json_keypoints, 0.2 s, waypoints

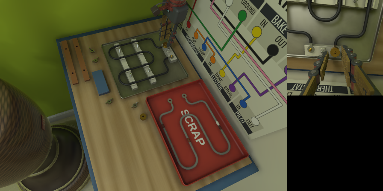R 770 185 81, 1 0 -100, -20 98 0, 30. Camera 473 -305 651, 19 41 -89, 95 -30 7
{"arm": {"points": [769.3, 184.6, 201.3, 775.4, 160.3, 81.3, 765.2, 209.5, 81.3]}}

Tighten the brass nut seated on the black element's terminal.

{"arm": {"points": [769.8, 185.2, 201.2, 786.3, 165.0, 81.4, 755.1, 204.6, 81.1]}}
